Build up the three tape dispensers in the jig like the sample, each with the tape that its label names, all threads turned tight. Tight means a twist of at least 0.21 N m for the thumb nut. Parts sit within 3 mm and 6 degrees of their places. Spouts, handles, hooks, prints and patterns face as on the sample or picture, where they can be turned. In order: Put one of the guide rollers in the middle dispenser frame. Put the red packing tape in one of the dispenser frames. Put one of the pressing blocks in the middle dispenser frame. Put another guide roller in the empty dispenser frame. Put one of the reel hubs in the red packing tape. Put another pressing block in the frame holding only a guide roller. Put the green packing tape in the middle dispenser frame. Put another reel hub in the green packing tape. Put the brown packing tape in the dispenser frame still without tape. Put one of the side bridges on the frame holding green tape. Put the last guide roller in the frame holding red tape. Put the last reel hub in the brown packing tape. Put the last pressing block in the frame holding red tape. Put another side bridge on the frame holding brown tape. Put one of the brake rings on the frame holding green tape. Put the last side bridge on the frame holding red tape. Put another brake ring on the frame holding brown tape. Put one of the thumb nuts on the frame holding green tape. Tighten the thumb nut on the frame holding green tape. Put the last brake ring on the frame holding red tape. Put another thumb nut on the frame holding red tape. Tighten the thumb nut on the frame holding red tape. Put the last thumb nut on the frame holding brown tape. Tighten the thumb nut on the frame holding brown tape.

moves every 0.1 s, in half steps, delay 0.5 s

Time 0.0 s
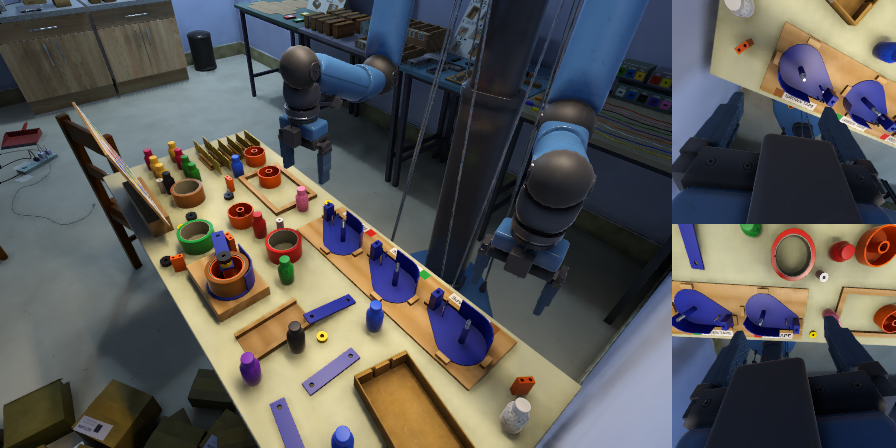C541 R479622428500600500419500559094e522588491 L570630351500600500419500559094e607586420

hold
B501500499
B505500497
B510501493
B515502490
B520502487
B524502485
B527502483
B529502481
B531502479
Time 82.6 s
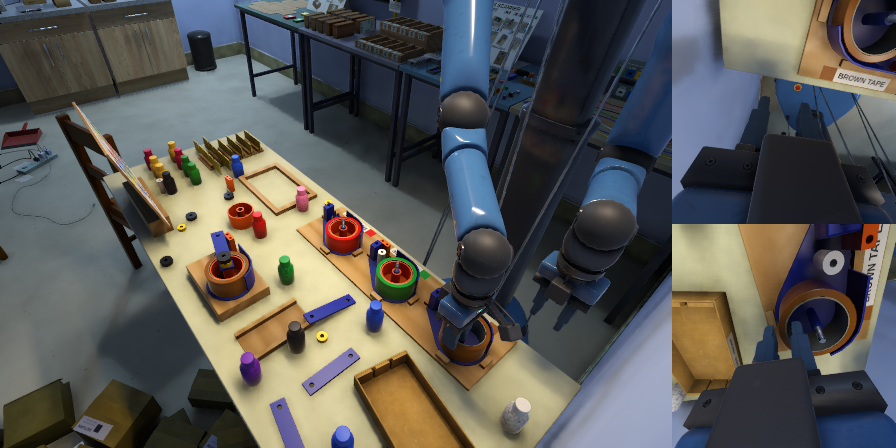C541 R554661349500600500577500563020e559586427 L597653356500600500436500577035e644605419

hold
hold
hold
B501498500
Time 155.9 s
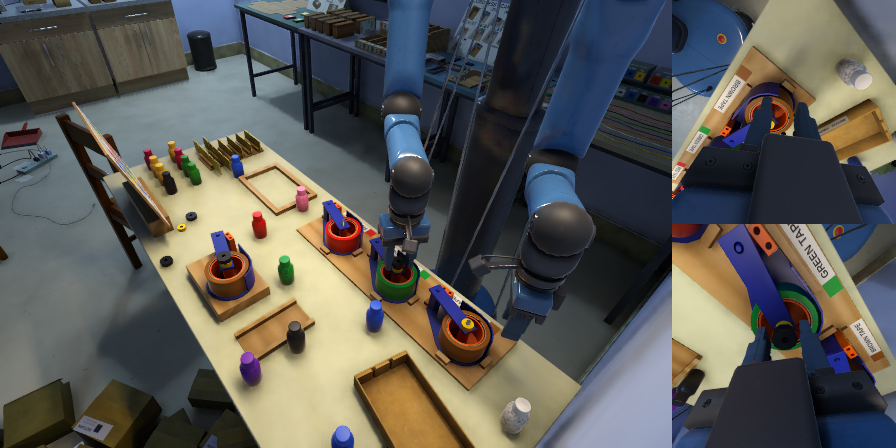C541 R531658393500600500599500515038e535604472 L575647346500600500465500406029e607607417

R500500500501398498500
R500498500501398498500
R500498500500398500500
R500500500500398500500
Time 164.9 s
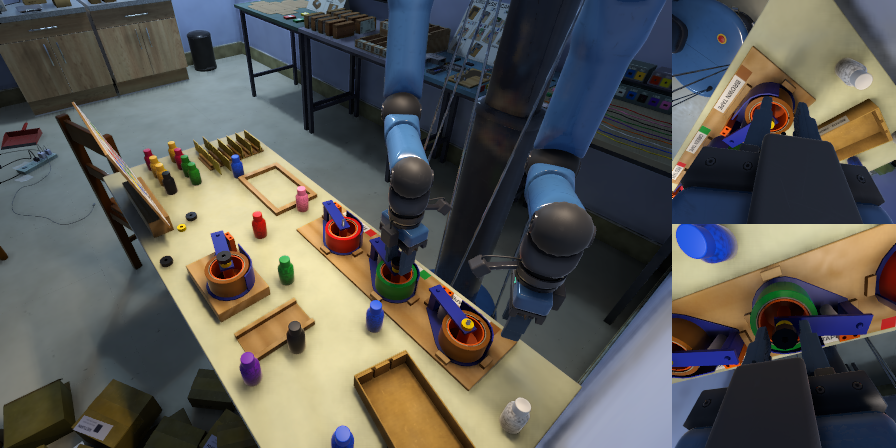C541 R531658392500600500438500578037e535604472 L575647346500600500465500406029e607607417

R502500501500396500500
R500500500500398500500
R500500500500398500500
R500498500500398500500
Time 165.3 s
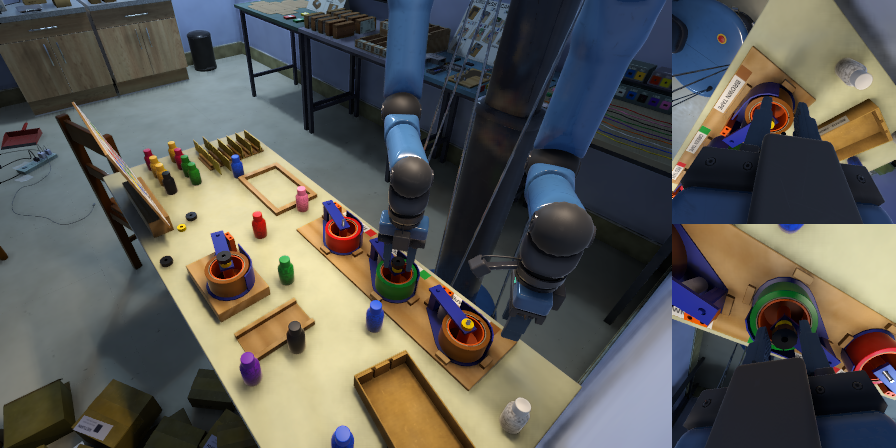C541 R531658392500600500401500512037e535604472 L575647346500600500465500406029e607607417

R500498500500398500500
R500500500500398500500
R500500500500398500500
R500500500500398500500
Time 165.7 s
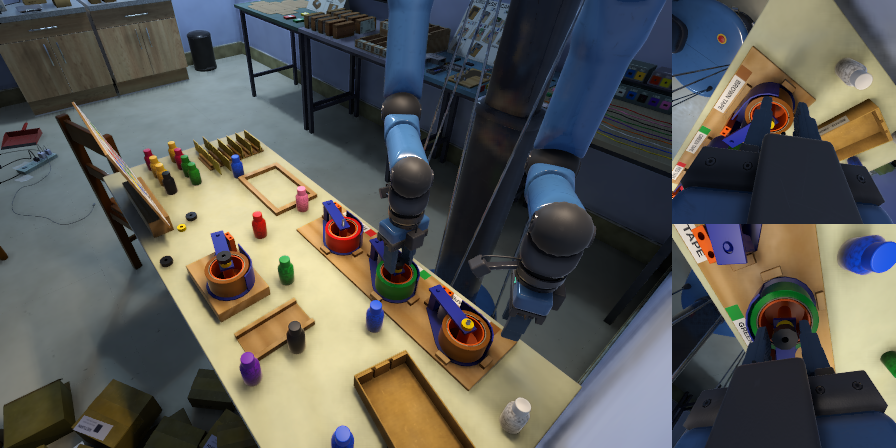C541 R531658392500600500422500438037e535604472 L575647346500600500465500406029e607607417

R500500500500398500500
R500500500500398500500
R500498500500398500500
R500498500500398500500
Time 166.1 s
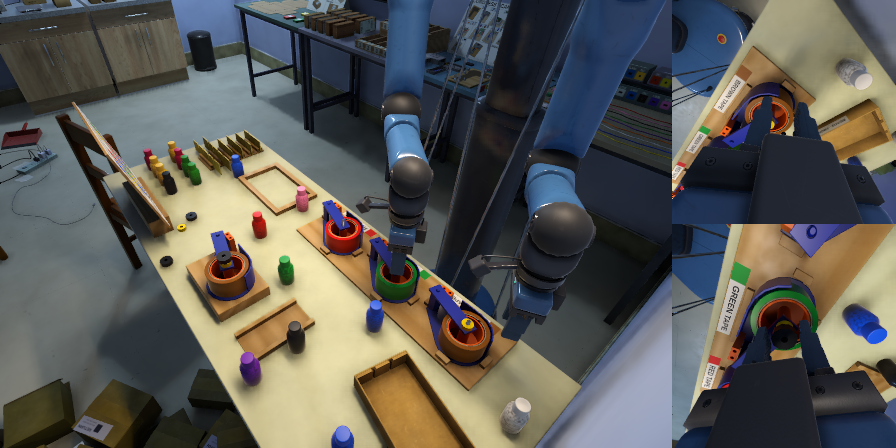C541 R531658392500600500488500401037e535604472 L575647346500600500465500406029e607607417

R500500500498404499500
R500500500498440499500
R499500502500480500500
hold
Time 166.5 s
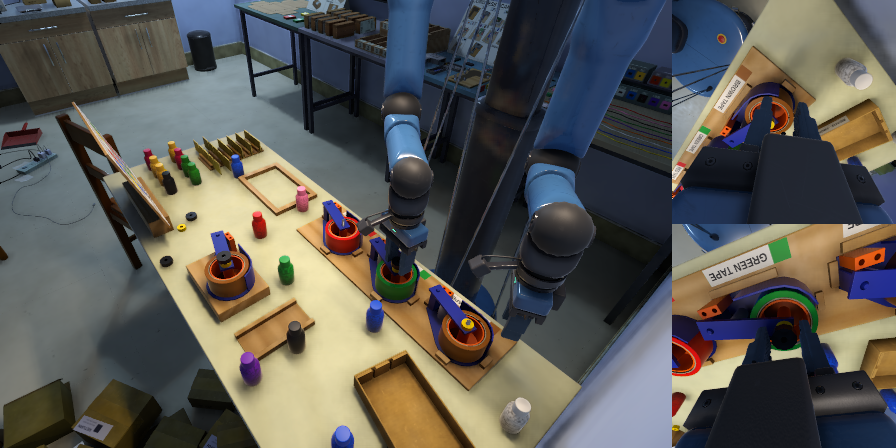C541 R531658392500600500562500421037e535604472 L575647346500600500465500406029e607607417

R502500501500500500463
hold
R500498500
hold
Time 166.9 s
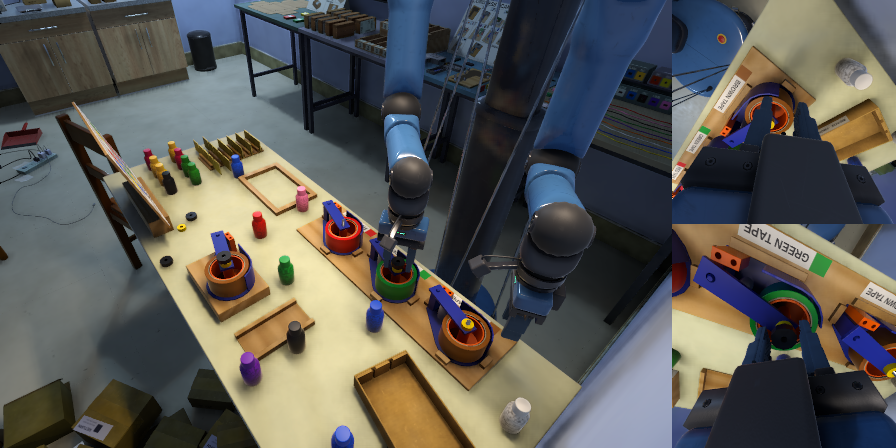C541 R531658392500600500596500472037e535604472 L575647346500600500465500406029e607607417

hold
R500500500
hold
hold
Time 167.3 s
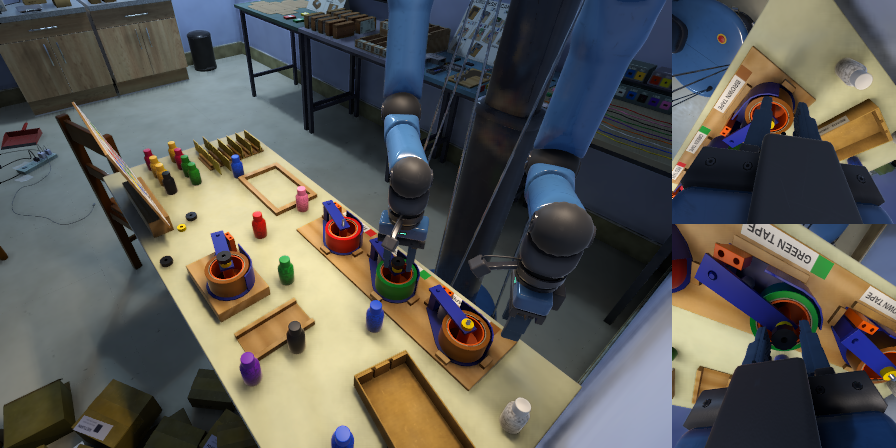C541 R531658393500600500597500476037e535604472 L575647346500600500465500406029e607607417

R500500500500544500500
R500500500500588500500
R500500500500602500500
R500500500500602500500
R500500500500602500500
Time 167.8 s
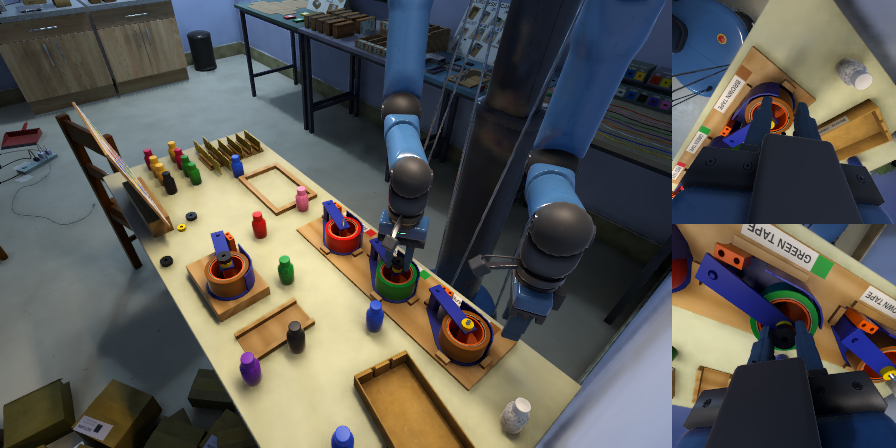C541 R531658392500600500597500475028e535604472 L575647346500600500465500406029e607607417

R500500500500602500500
R500500500500602500500
R500500500500602500500
R500500500500602500500
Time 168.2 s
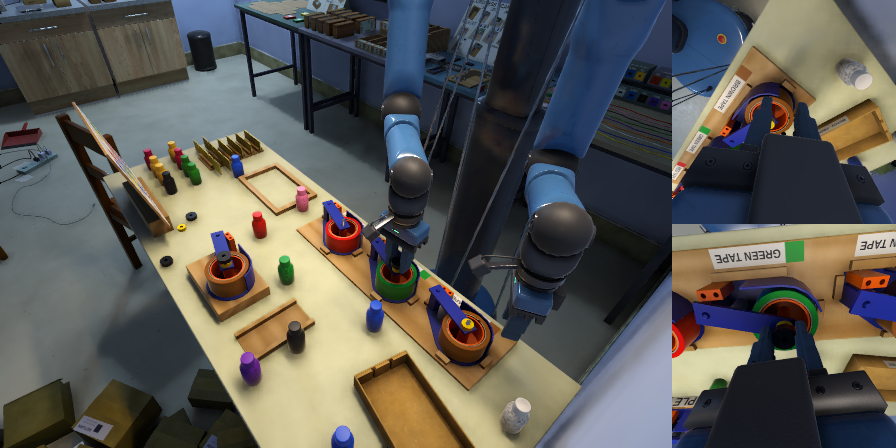C541 R531658392500600500564500423028e535604472 L575647346500600500465500406029e607607417

R500500500500604500500
R500500500500604500500
R500500500500602500500
R500500500500602500500
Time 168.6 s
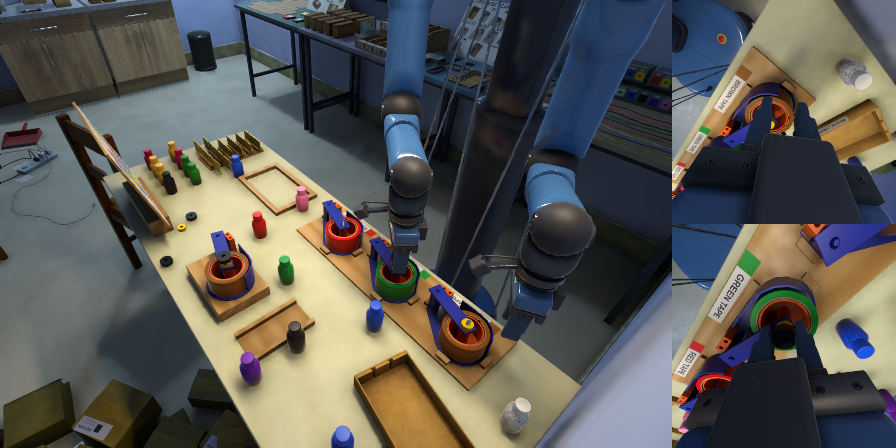C541 R531658392500600500502500400028e535604472 L575647346500600500465500406029e607607417

R500500500500602500500
R500500500500602500500
R500500500500602500500
R500500500500602500500
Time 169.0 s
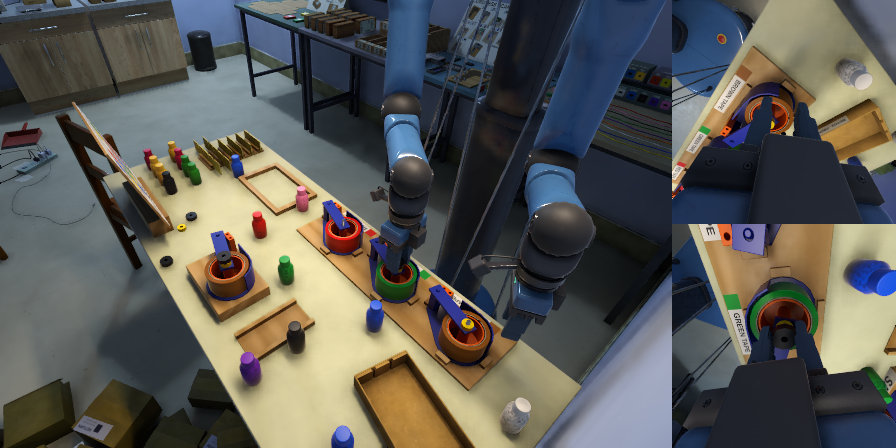C541 R531658392500600500430500428028e535604472 L575647346500600500465500406029e607607417

R500500500500604500500
R500500500500604500500
R500500500500602500500
R500500500500602500500
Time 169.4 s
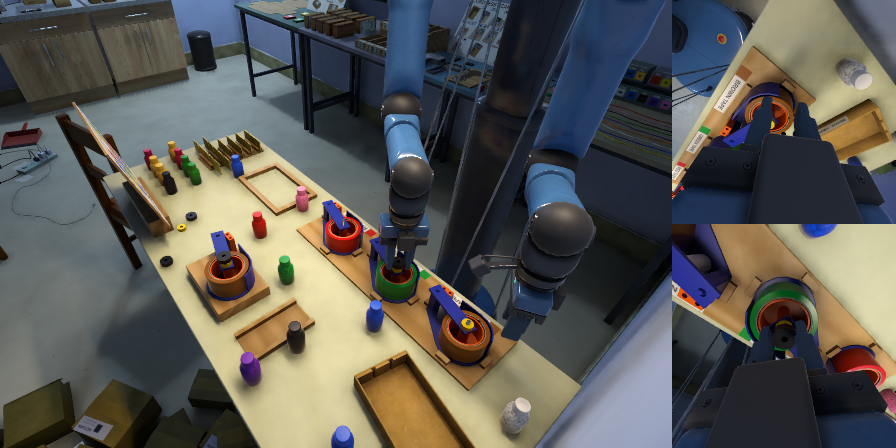C541 R531658392500600500400500508028e535604472 L575647346500600500465500406029e607607417

R500500500500602500500
R500500500500602500500
R500500500500602500500
R500500500500602500500
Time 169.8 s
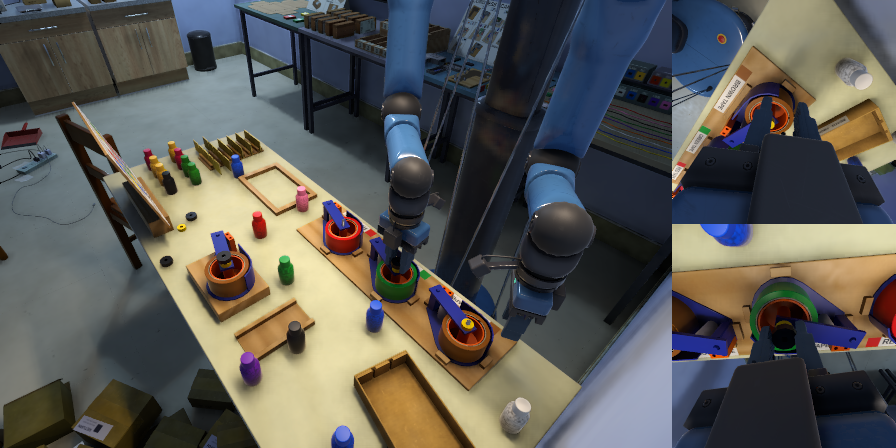C541 R531658392500600500435500576028e535604472 L575647346500600500465500406029e607607417

R500500500500604500500
R500500500500604500500
R500500500500602500500
R500500500500602500500
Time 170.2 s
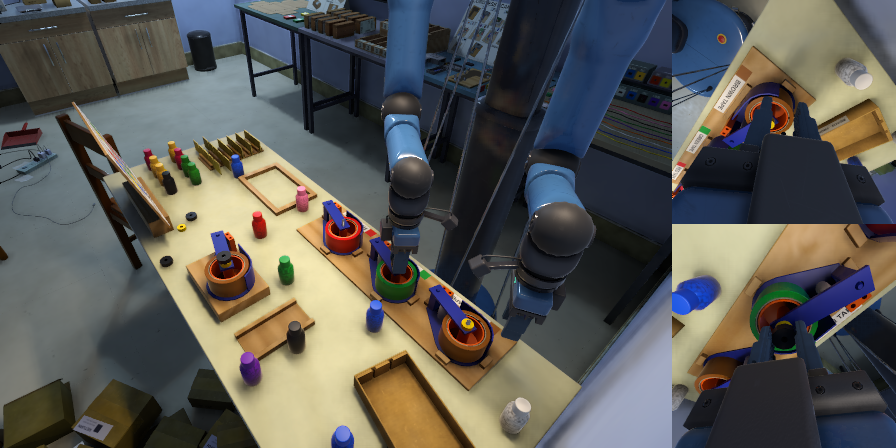C541 R531658392500600500507500600028e535604472 L575647346500600500465500406029e607607417

R500500500500596500510
R500500500500558500509
R500500500500520500500
hold
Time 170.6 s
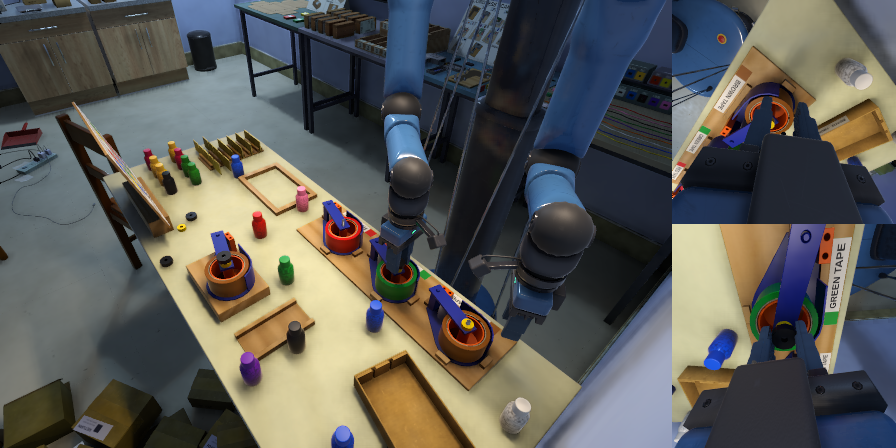C541 R531658392500600500569500572028e535604472 L575647346500600500465500406029e607607417

hold
hold
hold
hold
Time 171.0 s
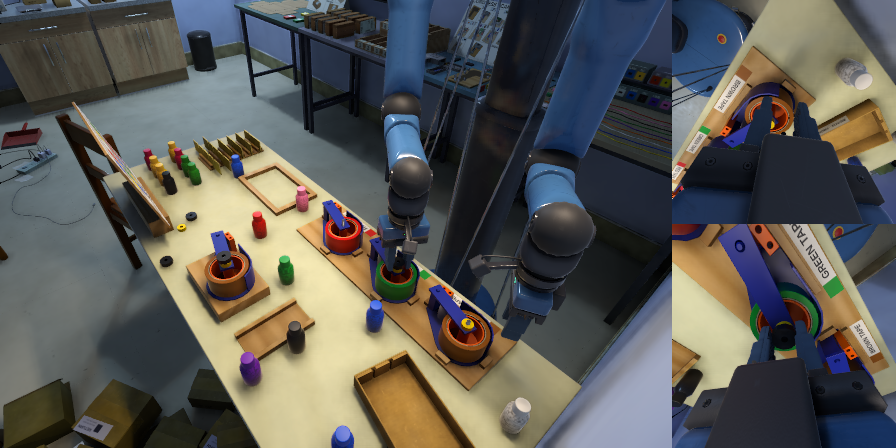C541 R531658392500600500599500516028e535604472 L575647346500600500465500406029e607607417

R502500501500456500500
R502500501500414500500
R500500500500400500500
R500498500500398500500
R500498500500396500500
R500500500500398500500
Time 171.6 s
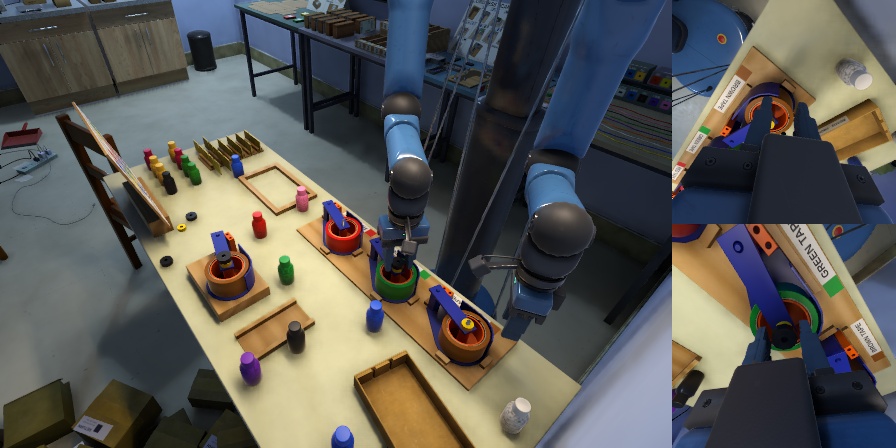C541 R531658392500600500599500515037e535604472 L575647346500600500465500406029e607607417

R500500500500398500500
R500500500500398500500
R500500500500398500500
R500500500500398500500
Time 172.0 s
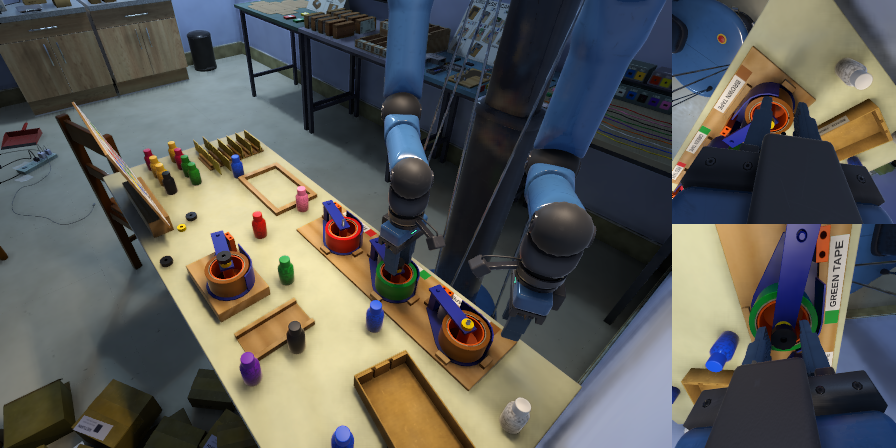C541 R531658392500600500565500576037e535604472 L575647346500600500465500406029e607607417

R500498500500398500500
R500498500500398500500
R499500502500396500500
R499500502500396500500
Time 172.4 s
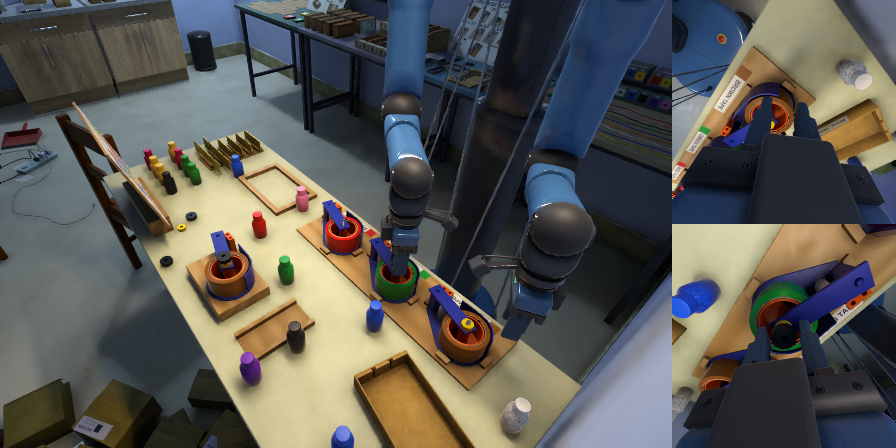C541 R531658392500600500492500600037e535604472 L575647346500600500465500406029e607607417

R500500500500398500500
R500500500500398500500
R500500500500398500500
R500500500500398500500
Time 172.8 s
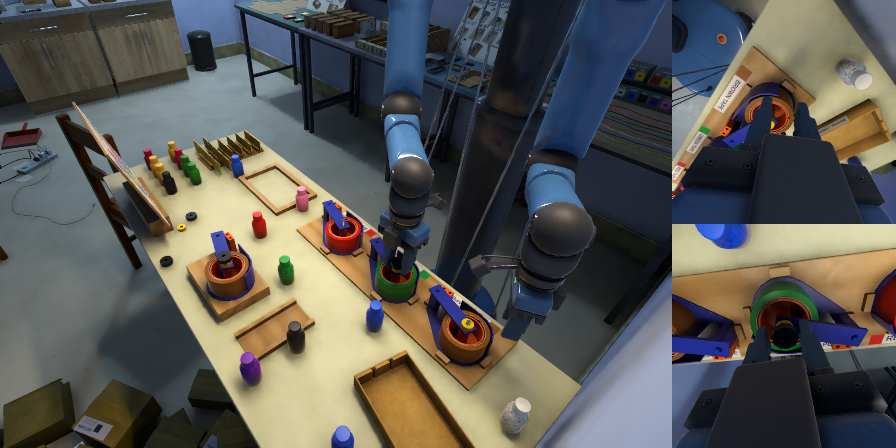C541 R531658392500600500424500565037e535604472 L575647346500600500465500406029e607607417

R500500500502398501500
R500498500500398500500
R502498501500398500500
R502500501500398500500
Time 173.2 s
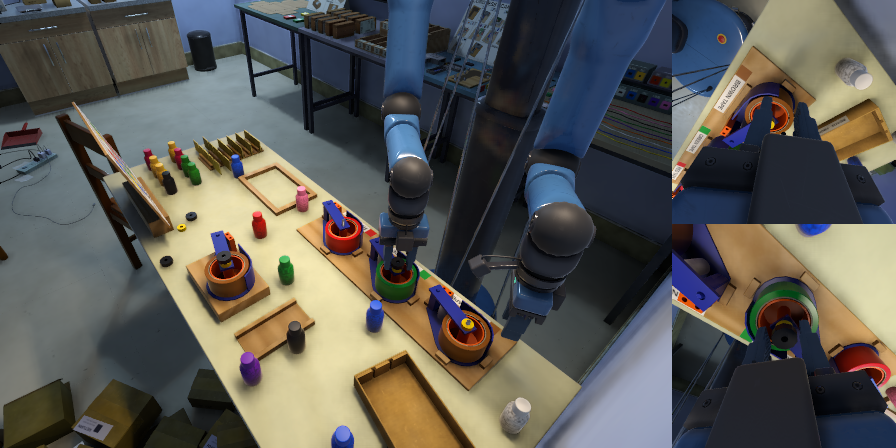C541 R531658392500600500400500492037e535604472 L575647346500600500465500406029e607607417

R500500500500396500500
R500500500500396500500
R500500500500398500500
R500498500500398500500
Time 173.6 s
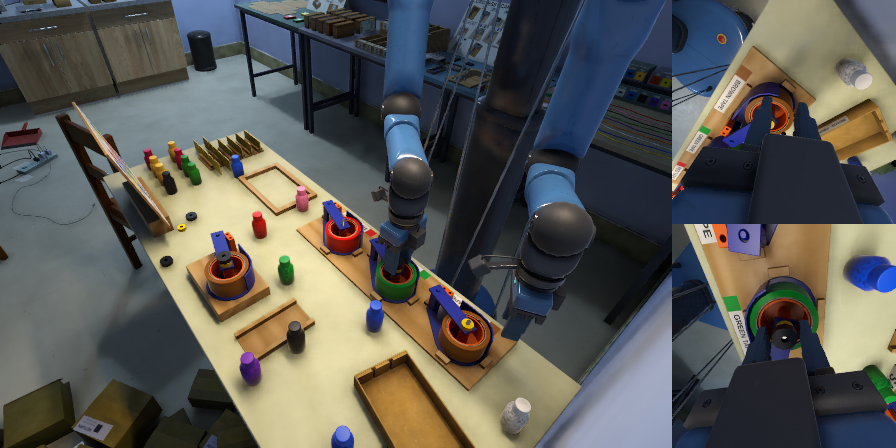C541 R531658392500600500435500424037e535604472 L575647346500600500465500406029e607607417

R500498500500398500500
R500500500500398500500
R500500500500398500500
R500500500500406500500
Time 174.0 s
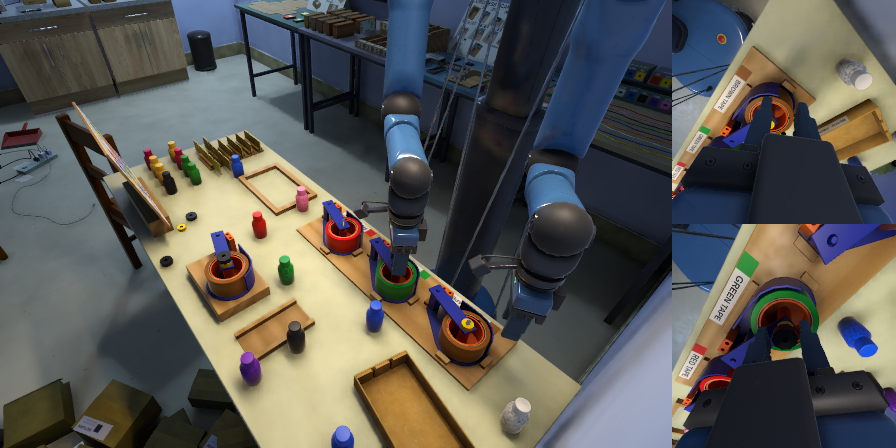C541 R531658393500600500508500400037e535604472 L575647346500600500465500406029e607607417

R500500500500442500500
R500498500498480499500
R500498500
R500500500500500500463
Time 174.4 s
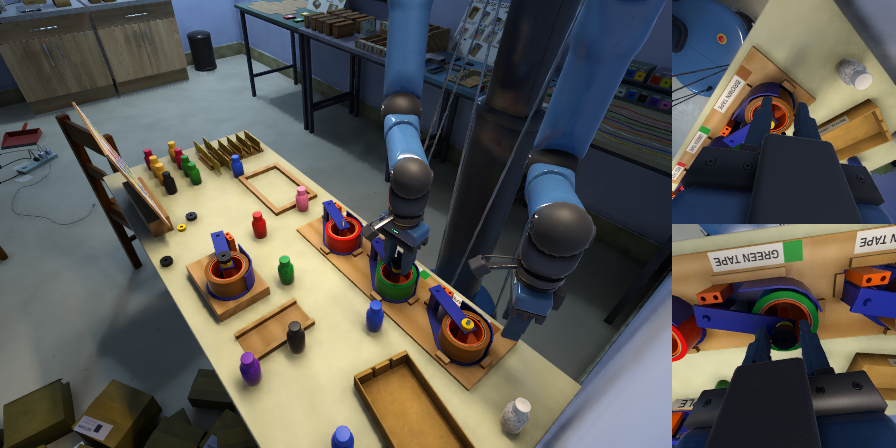C541 R531658392500600500576500435037e535604472 L575647346500600500465500406029e607607417

hold
hold
hold
hold
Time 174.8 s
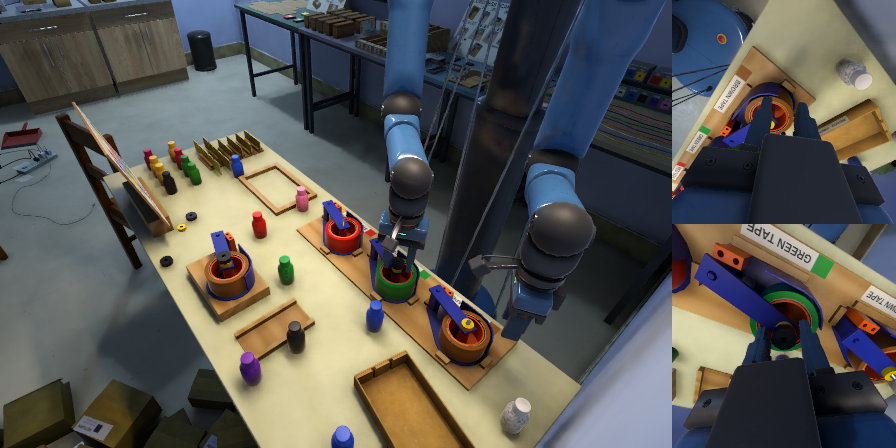C541 R531658392500600500597500475037e535604472 L575647346500600500465500406029e607607417

hold
hold
hold
R502500501500542500500
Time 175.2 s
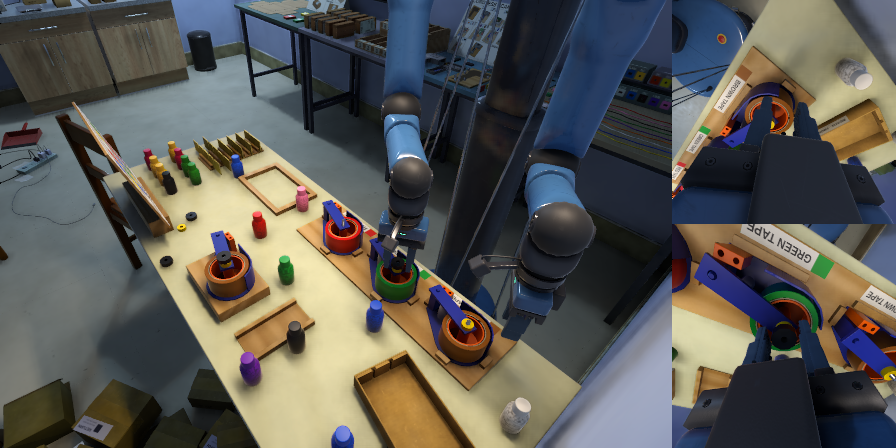C541 R531658392500600500597500475030e535604472 L575647346500600500465500406029e607607417

R502500501500584500500
R500500500500600500500
R502500501500602500500
R502500501500604500500
R502500501500606500500
R502500501500606500500
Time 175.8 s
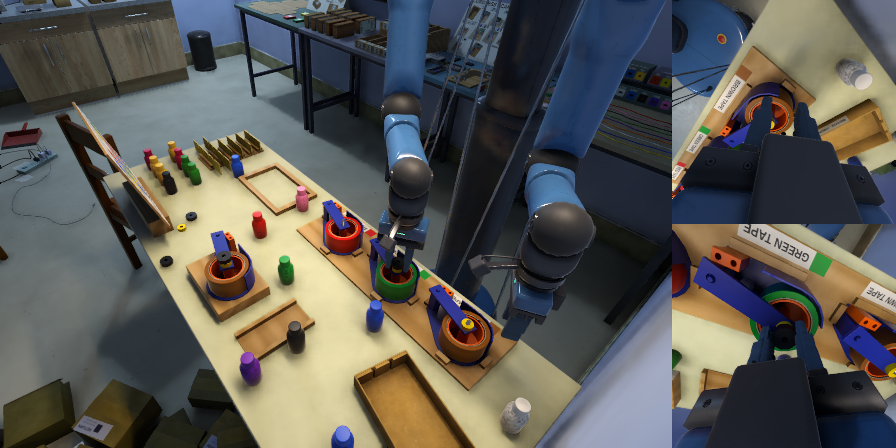C541 R531658392500600500593500463029e535604472 L575647346500600500465500406029e607607417

R502500501500608500500
R502500501500610500500
R502500501500610500500
R499500502501610498500
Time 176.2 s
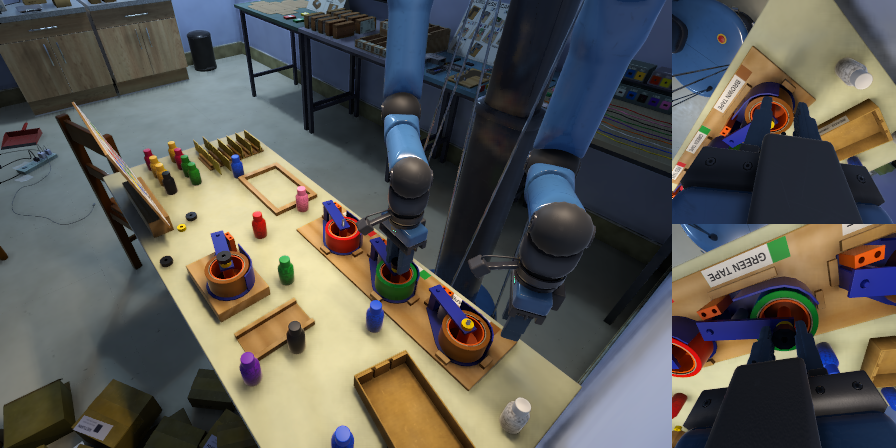C541 R531658392500600500544500410029e535604472 L575647346500600500465500406029e607607417

R499502502501610498500
R499500504500608500500
R499500504500610500500
R501500506500612500500
